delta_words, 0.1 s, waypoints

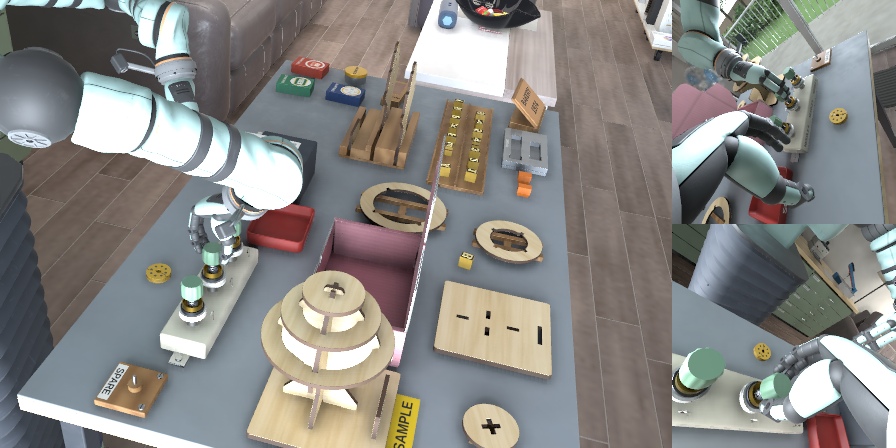R -115 630 781, 0 100 0, -76 0 65, 31, tips 13 17 105, 20 60 106, 5 61 105. L -190 584 970, 0 100 0, -52 0 85, 52, tips 13 -7 105, 20 -72 105, 5 -72 105. Camera 732, 6 58 81, 99 -10 0

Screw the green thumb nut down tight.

R left 1 away 1 ccw 8 close 8t500505500i499494500m500496500 L away 1 tipaway 0t500500500i500500500m500501500
